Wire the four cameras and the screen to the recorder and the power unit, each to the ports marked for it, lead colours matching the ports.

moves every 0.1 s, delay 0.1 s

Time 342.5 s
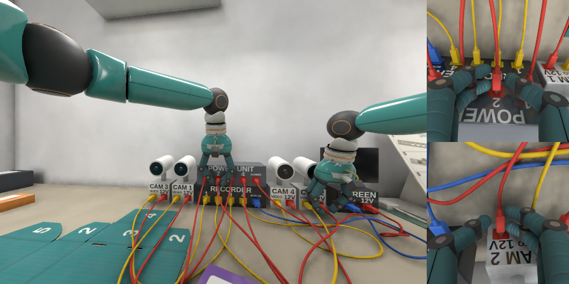C501 R583547350502596527401499510017t500483645i512517646m488517647e616481268 L506528359504596527401501511018t500518645i512483646m488484646e443470300 E507500

R499500499499500500500t500504500m500495500 L500501500501499501500t500496500i500504500
R499500498i500496500 L500502499501498501500t500496500
Rt500504500i500495500m500501500 Lt500496500i500504500m500499500
R500500499499500499500t500504500 Lt500496500i500504500
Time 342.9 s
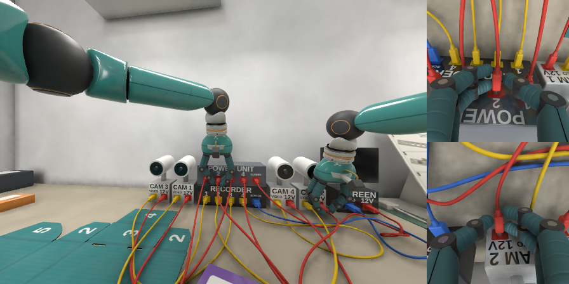C501 R583547349502596526400499510010t500486645i512513646m488514647e616480268 L506528359503596528400500509011t500514645i512486646m488486646e443470300 E507500

R500499500497500500500t500499500i500495500 L499499501497500501500t500496500i500504500
R500497501496500501500t500505498i500496498m500493498 L499497501495501501500t500495498i500504498m500504499
R500498503t500516492i500487494m500484494 L501497502496501500500t500485492i500513494m500513495
R501499504t500522488i500485492m500481492 L501498504t500483491i500515493m500515495
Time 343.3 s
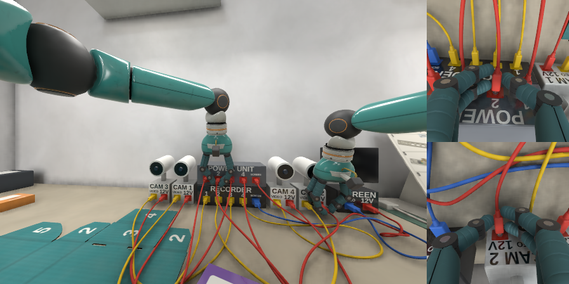C501 R583546349502597522400500510008t500487645i512511647m488514646e614480270 L506527359502597523400500510009t500512645i512487647m488485646e446470300 E507500

R501499508t500522488i500484492 L501499508t500482490i500515493
R502499512t500523487i500482491m500480491 L501499511t500480489i500517492m500515494
R503499514t500525485i500479489m500478489 L501500514501500500500t500477487i500520491m500517492
R503499515t500526484i500478489m500477489 L500500515t500475485i500522489m500519491
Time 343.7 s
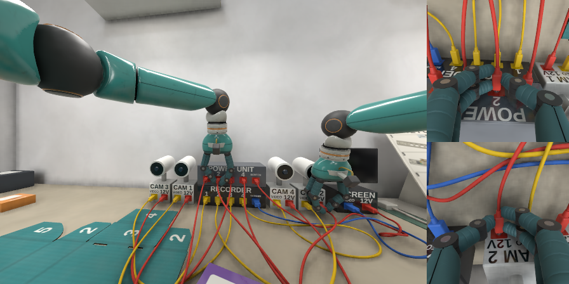C500 R583546351502598521400500510005t500490644i512511646m488512646e612481272 L507527361502598521400500510006t500511644i512488646m488487646e449470301 E507500

Lt500474484m500521490
hold
R502500507 L500500507
R502500504 L500500503
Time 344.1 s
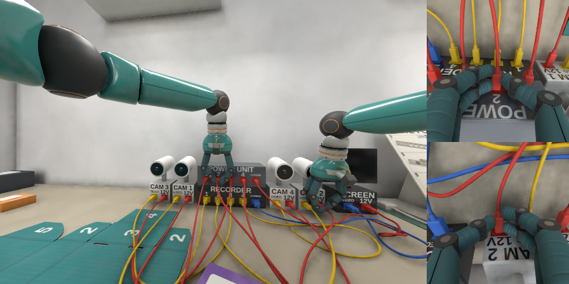C500 R583546352502598521400500510004t500490644i512510646m488512646e612481273 L506527362502598521401500510006t500510644i512488646m488488646e449470301 E507500

R501500502 L499500501
R501500500 L499500500
L499500500
hold
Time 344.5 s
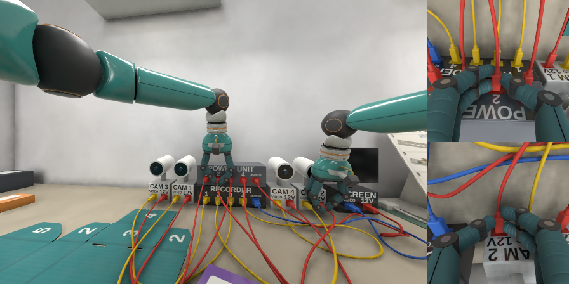C501 R583546351502598522400500510004t500490644i512510646m488513646e613481271 L506527361502597522401500510006t500510644i512488646m488487646e447470300 E507500

hold
R501500500t500523487i500481491m500479490 L499500499t500486493i500512495m500511495
R501499499t500511494i500491496m500489495 L499499498t500501500i500501500m500501500
R500494496t500496500i500504500m500501499 L499495496t500502500i500499500m500499500
R500488492t500491502i500508501m500506501 L499490493t500503500i500498500m500498500
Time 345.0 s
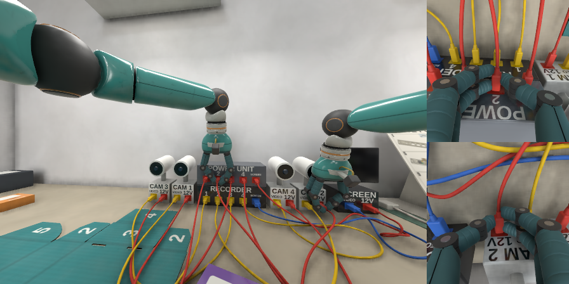C501 R583546351502597522400500510005t500490644i512510646m488513646e613481270 L506527360502597522400500510007t500511644i512487646m488486646e447470300 E507500

R499479486499500500500t500490502i500509501m500506500 L498483488t500503500i500496500m500497500
R498473482498500500500i500506501 L498479483499500500500
R496468478497500500500t500497500m500502500 L498476478497500500500t500504500m500498500e490483498
R496465474496500500500 L497474475496500501500t500504501i500498500
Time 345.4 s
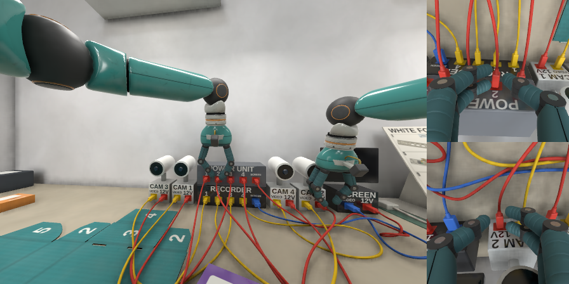C501 R582536344502598521400500510022t500480646i512518646m488519646e618474266 L505519354502598521400500510015t500515644i512484646m488483646e442464300 E507500

R497462471496500501500t500501500 L497474471496500501500t500504501m500499500
R497464469495500501500e510479488 L497476469495500501500
R496463470495500501500e508478488 L496476469495500501500i500499500
R496464470494500500500 L496478469495500500500
